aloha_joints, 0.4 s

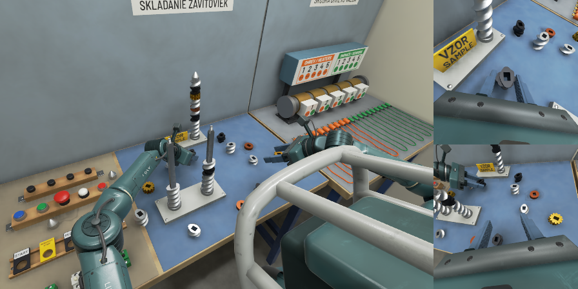R joints 139 88 -123 131 -97 55 25, 450 -293 145, 71 29 -64, 38 -93 0, 62. L joints 90 6 -97 49 -62 40 -32, 664 -89 37, 34 -67 -66, -89 -45 0, 39. Torso joints 209. Base. Camera 61 175 651, 65 -41 -64, -48 -87 7
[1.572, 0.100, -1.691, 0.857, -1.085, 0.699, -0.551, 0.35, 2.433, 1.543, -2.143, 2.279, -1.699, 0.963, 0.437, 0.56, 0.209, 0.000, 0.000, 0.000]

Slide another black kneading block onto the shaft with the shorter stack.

[1.682, 0.301, -1.627, 1.058, -0.979, 0.871, -0.655, 0.00, 2.435, 1.543, -2.142, 2.279, -1.697, 0.965, 0.437, 0.56, 0.208, 0.000, 0.000, 0.000]
